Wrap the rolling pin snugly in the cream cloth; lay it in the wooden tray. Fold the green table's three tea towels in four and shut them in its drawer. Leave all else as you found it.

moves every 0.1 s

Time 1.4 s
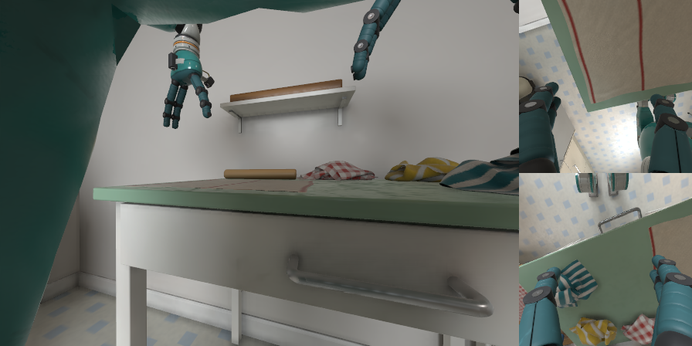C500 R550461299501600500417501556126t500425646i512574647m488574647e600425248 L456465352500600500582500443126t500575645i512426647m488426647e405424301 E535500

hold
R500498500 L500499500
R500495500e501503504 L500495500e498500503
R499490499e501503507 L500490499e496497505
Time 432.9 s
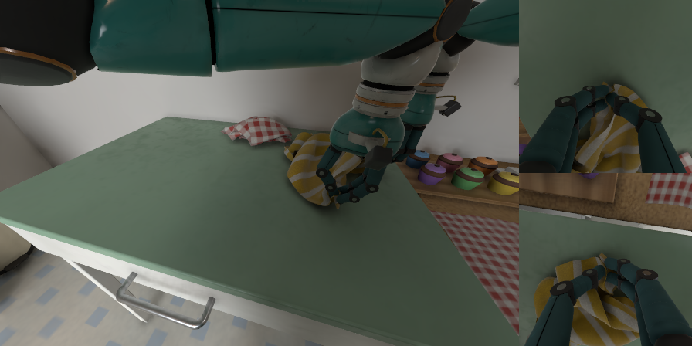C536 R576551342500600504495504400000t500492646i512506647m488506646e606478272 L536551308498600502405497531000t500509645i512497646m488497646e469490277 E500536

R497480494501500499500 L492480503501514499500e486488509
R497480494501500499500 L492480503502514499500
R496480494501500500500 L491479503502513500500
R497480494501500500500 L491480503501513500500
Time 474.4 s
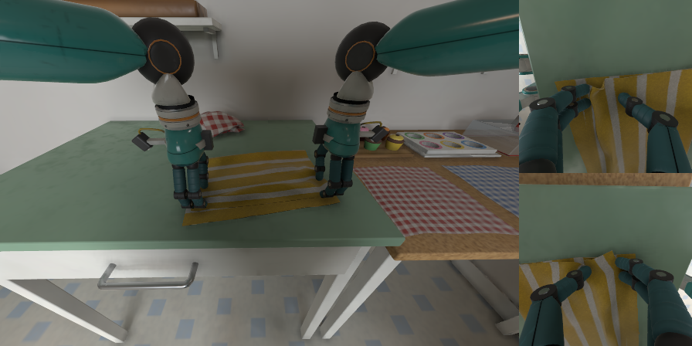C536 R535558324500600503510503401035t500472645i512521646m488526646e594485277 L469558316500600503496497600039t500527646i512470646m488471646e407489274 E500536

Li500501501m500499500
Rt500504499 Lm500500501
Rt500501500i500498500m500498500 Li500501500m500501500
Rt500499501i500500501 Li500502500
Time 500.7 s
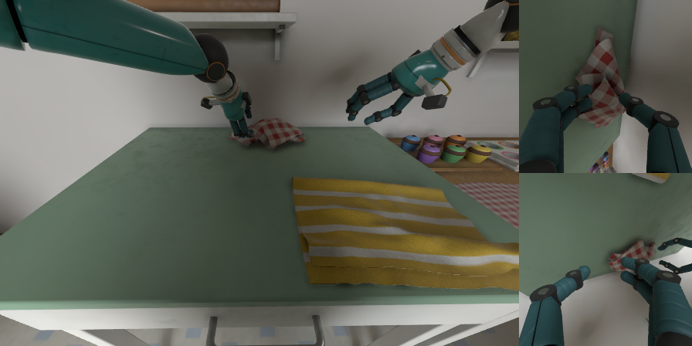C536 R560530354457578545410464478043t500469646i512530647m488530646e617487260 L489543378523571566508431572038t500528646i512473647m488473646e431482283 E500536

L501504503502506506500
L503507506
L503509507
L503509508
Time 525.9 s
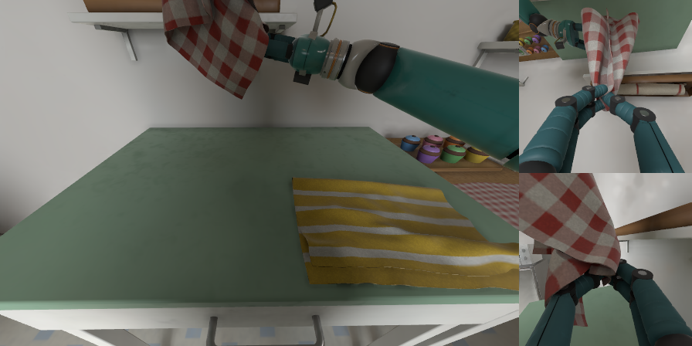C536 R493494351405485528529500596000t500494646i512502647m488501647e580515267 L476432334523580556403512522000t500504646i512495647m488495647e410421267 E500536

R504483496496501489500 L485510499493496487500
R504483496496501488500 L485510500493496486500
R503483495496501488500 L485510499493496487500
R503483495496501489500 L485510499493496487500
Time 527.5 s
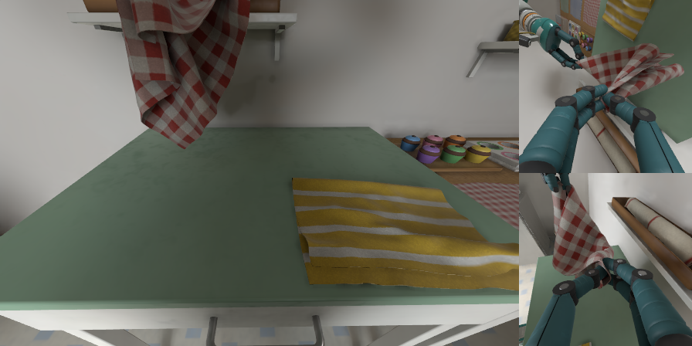C536 R497466343418549530525484595000t500495645i512502647m488501646e599460278 L454452332568567531438574475000t500504646i512495647m488495647e382444256 E500536

R497482496505496489500 L490514499488496490500
R498482496505497489500 L490514499488496490500
R498482495505497489500e491474501 L491514499488496490500
R498482495505497489500 L491514499488496490500
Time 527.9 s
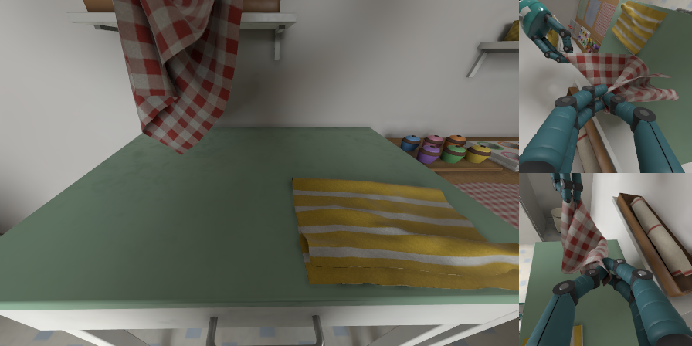C536 R496458341426560530517473595000t500495645i512502648m488501646e594450279 L450458331576560523452577458000t500504646i512495647m488495647e379450254 E500536

R498482496505497489500 L490515499488496490500
R497482495505497489500 L490514499488496490500
R497482495505497489500 L490514499488496490500
R498482496505496489500 L490514499488496490500e494508494
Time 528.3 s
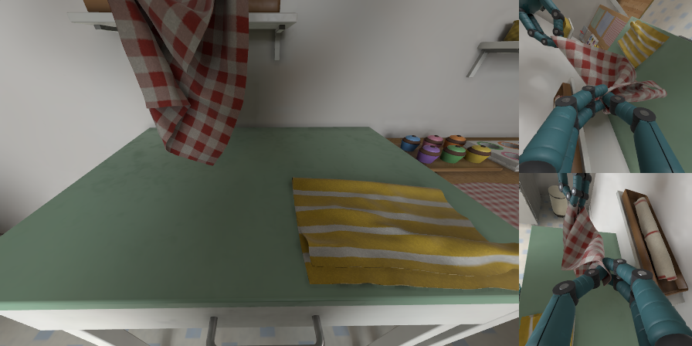C536 R495450339435569532507463593000t500495645i512502648m488501646e589441279 L446463331584551518467574441000t500504646i512495647m488495647e377455252 E500536

R498483496505496489500 L490515499488496490500
R497484495505497489500 L491514499489496491500
R497486496504499492500 L494510498492497493500t500483490i500514493m500513493
R498491497502501495500 L496508498494499496500t500494496i500506497m500505497
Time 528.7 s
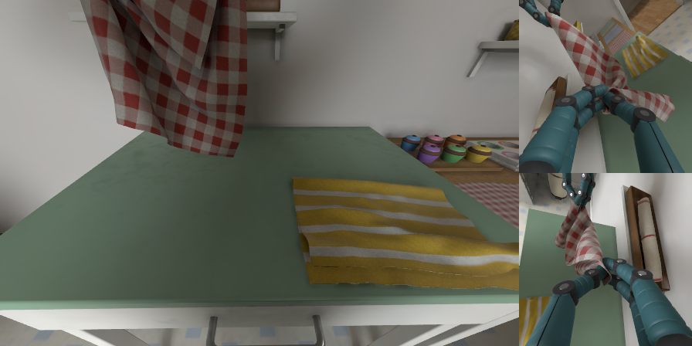C536 R495444337444575535498457590000t500495645i512502648m488501646e583433278 L442468330589543516479568430000t500504646i512495647m488495647e375458250 E500536

R498495498501502496500 L498507499494500497500t500509499i500493499m500492499e501511502
R498495499502502497500 L498506500495499497500t500504499i500499499m500498499e501513502
R498494498502502497500 L497506500495499496500t500512499i500490499m500490499e500511501
R497493497502502497500 L497507499495499496500t500505500i500495500m500496500e500510500
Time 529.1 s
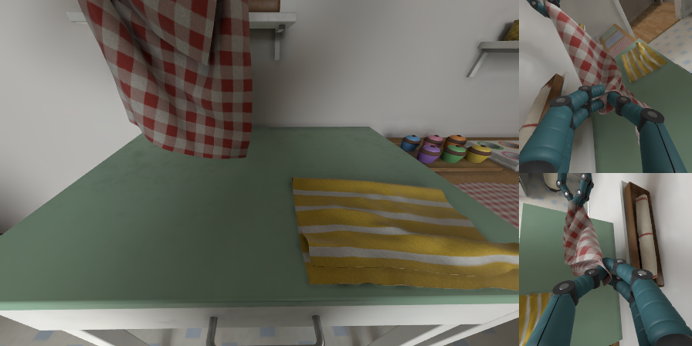C536 R494442337449577539499455589000t500495645i512502648m488501646e581430278 L441471330591539513483563424007t500513645i512489646m488489646e375463251 E500536

R497494498502502495500 L497512498492497495500t500509500i500491500m500491500e498515497
R498491498502503494500 L496515497489494493500t500504501m500495501e495519492
R498493498502504494500 L496519496488493491500t500506500i500494500m500494500e494522490
R497491497503504494500 L496517496489493491500t500504500i500495500m500496500e495522489
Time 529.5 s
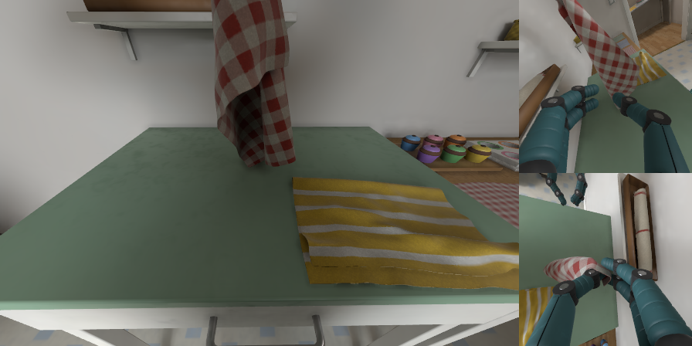C536 R493438336457579544499451587000t500495645i512502648m488501646e577425276 L440478328594531515497552414021t500520645i512482646m488482647e373471248 E500536

R498491497503504494500 L495517495488494491500t500504500i500495500m500495500e496522489
R498492498502504494500 L495518495488494491500t500504500i500496500m500496500e496522489
R498493499502504493500 L496519496488493492500t500504500i500496500m500496500e496523488
R497491498503503494500 L496517497488493492500t500504500i500496500m500496500e497522487
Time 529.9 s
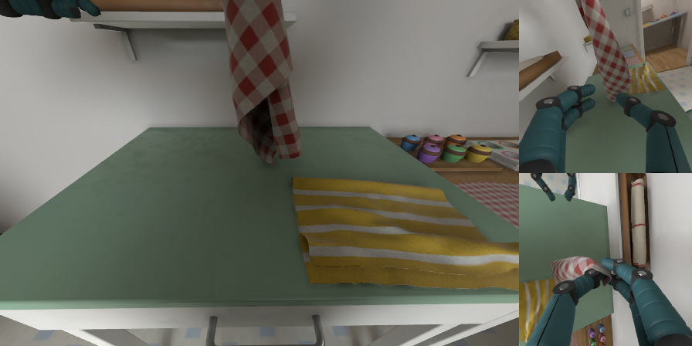C536 R492435335468581549499448585000t500495645i512502648m488501646e572420275 L438485327595522520512535407031t500524645i512477646m488477647e371480243 E500536

R497491497503503494500 L495517496488493491500t500503500m500496500e499522487
R498492498502504493500 L495518495488493491500t500504500i500496500m500496500e499523486
R497491498503504494500 L496518495489494492500m500497500e500523486
R497493499503504494500 L496519496488494492500t500504500i500496500m500496500e501523486
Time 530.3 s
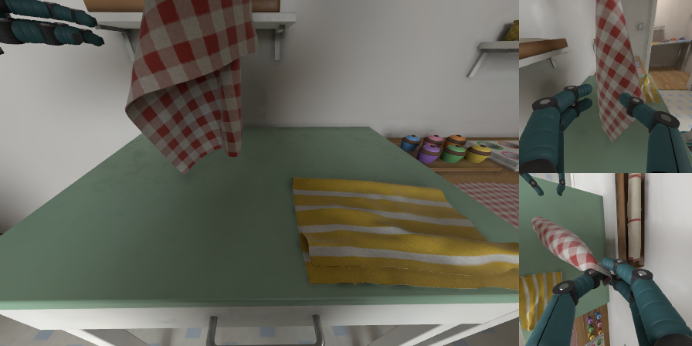C536 R491431334478581554499444583000t500495645i512502648m488501646e566415273 L436493325595514526524515404039t500529645i512473646m488473647e371491237 E500536

R498491498503504494500 L496516496488493491500i500497500e501522485
R498492497502504494500 L497516496489493492500e502521485
L498511497493496495500
R499497500 L499503499
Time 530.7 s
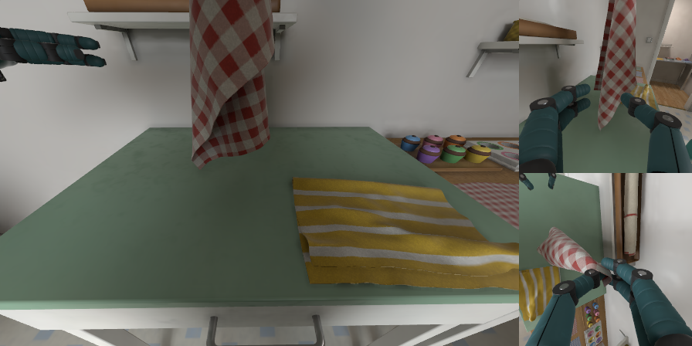C536 R491428334486581557499442582000t500495645i512502648m488501646e561412271 L434498324594508532533500405043t500531645i512471646m488470647e372499231 E500536

hold
hold
hold
R500500499
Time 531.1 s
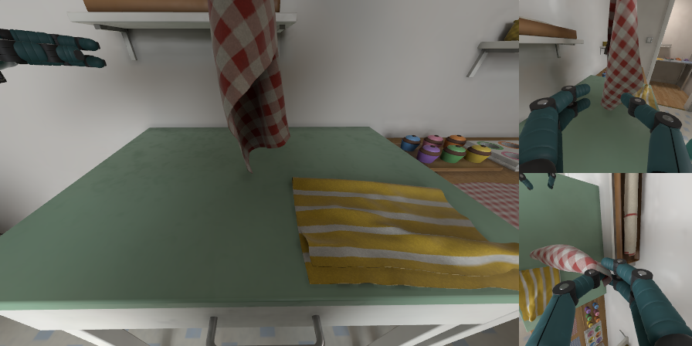C536 R491429334486581557499442582000t500495645i512502648m488501646e561412271 L434498324594508532532500405044t500531645i512470646m488470647e372499231 E500536

hold
L500499500
hold
hold
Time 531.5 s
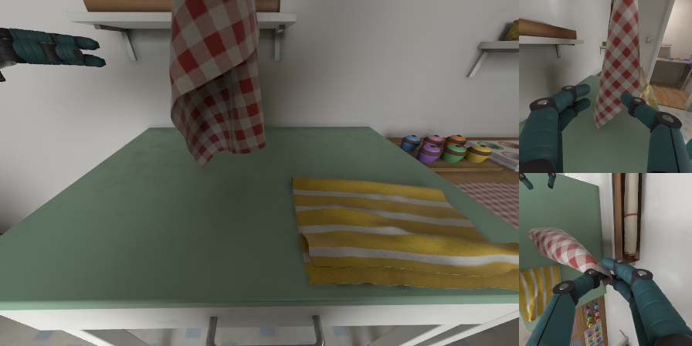C536 R491429334485581557499442582000t500495645i512502648m488501646e561412271 L434498324594508532532500405044t500531645i512470646m488470647e372499231 E500536

hold
hold
hold
hold
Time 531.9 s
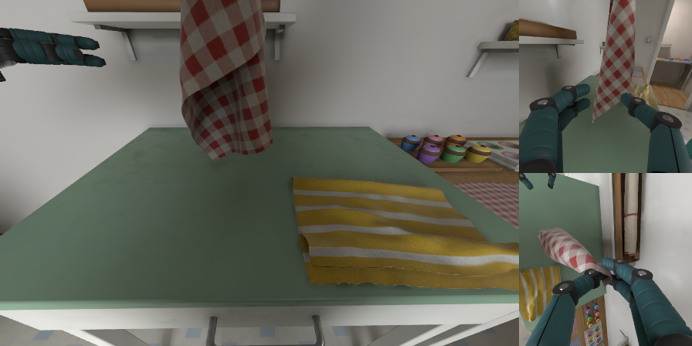C536 R491429334485581557499442582000t500495645i512502648m488501646e561412271 L434498324594508532532500405044t500531645i512470646m488470647e372499231 E500536

hold
hold
hold
hold
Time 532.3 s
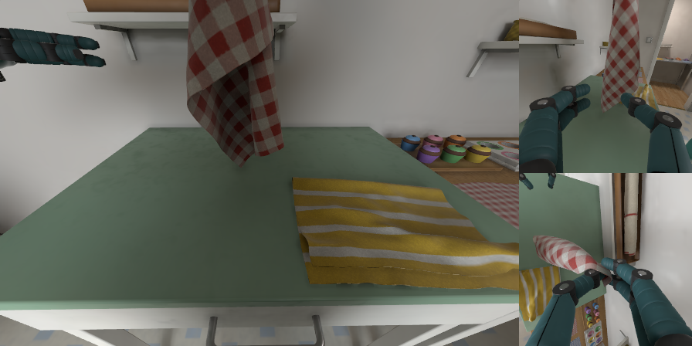C536 R491429334485581557499442582000t500495645i512502648m488501646e561412271 L434498324594508532532500405044t500531645i512470646m488470647e372499231 E500536

hold
hold
hold
hold
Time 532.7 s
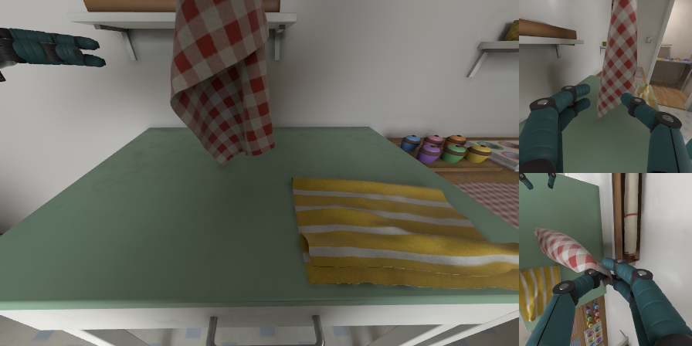C536 R491429334485581557499442582000t500495645i512502648m488501646e561412271 L434498324594508532532500405044t500531645i512470646m488470647e372499231 E500536

hold
hold
hold
E503487
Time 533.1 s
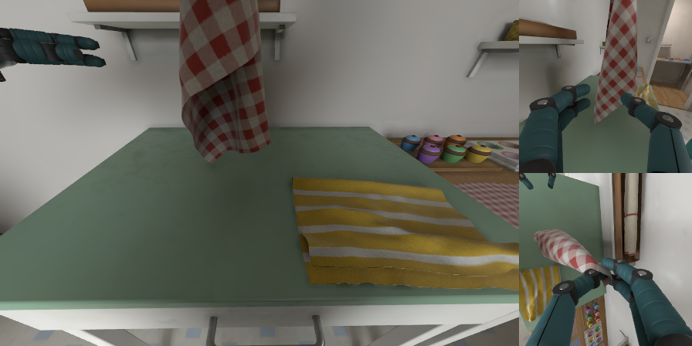C535 R491429334486581557499442582000t500495645i512502648m488501646e561412271 L434498324594508532532500405044t500531645i512470646m488470647e372499231 E500535

E508461
E515430
E519410
E519411
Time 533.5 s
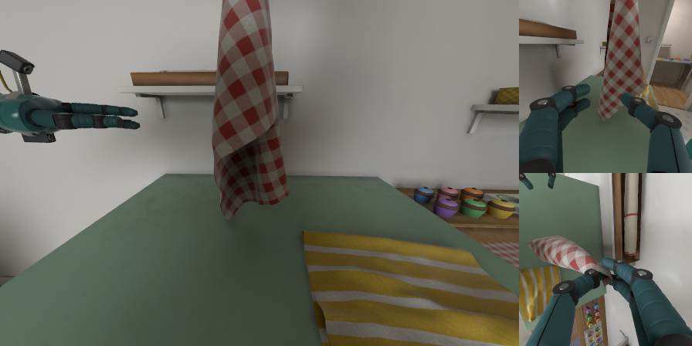C519 R498436332489581558504442582000t500495645i512502648m488501646e564419265 L441505326596508526526500403044t500531645i512470646m488470647e372506237 E504519

E514434
hold
hold
hold
